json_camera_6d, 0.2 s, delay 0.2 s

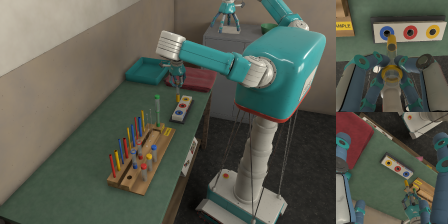R 305 -455 1342, 1 80 59, -47 53 -71, 126, tips 0 -73 123, 72 0 123, 0 72 123, -72 0 123. L 53 -149 1348, 5 75 66, -44 -57 69, 13, tips 0 13 122, 13 0 122, 0 -13 122, -13 0 122. Base. Camera 903, -1 -81 -59
{"right": {"position": [0.305, -0.455, 1.342], "rotation": [0.882, 0.273, -0.384, -0.471, 0.527, -0.708], "gripper": 0.126, "thumb": [0.000, -0.073, 0.123], "index": [0.072, 0.000, 0.123], "middle": [0.000, 0.072, 0.123], "ring": [-0.072, 0.000, 0.123]}, "left": {"position": [0.053, -0.149, 1.348], "rotation": [-0.897, 0.321, -0.304, -0.440, -0.575, 0.690], "gripper": 0.013, "thumb": [0.000, 0.013, 0.122], "index": [0.013, 0.000, 0.122], "middle": [0.000, -0.013, 0.122], "ring": [-0.013, 0.000, 0.122]}, "base": [0.000, 0.000, 0.000]}

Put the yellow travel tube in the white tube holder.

{"right": {"position": [0.305, -0.455, 1.342], "rotation": [0.882, 0.273, -0.384, -0.471, 0.526, -0.708], "gripper": 0.126, "thumb": [0.000, -0.073, 0.123], "index": [0.072, 0.000, 0.123], "middle": [0.000, 0.072, 0.123], "ring": [-0.072, 0.000, 0.123]}, "left": {"position": [0.092, -0.178, 1.436], "rotation": [-0.896, 0.337, -0.289, -0.440, -0.595, 0.673], "gripper": 0.000, "thumb": [0.000, -0.004, 0.111], "index": [-0.011, 0.000, 0.106], "middle": [0.000, 0.011, 0.105], "ring": [0.011, 0.000, 0.105]}, "base": [0.000, 0.000, -0.001]}
